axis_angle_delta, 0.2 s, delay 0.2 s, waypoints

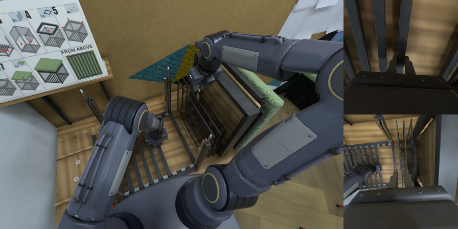R 427 -306 416, 26 -2 -97, 0 -100 2, 16. L 421 -101 44, 0 0 -100, 0 -100 0, 20. Base. Camera 40 -30 881, 53 -22 -82, -38 -92 0

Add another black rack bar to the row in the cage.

right position: 0.0 0.0 0.0; rotation: 0.24 0.97 -0.03 0.4
left position: 0.0 0.0 -0.1; gripper: 3.0
base: 0.0 0.0 0.0
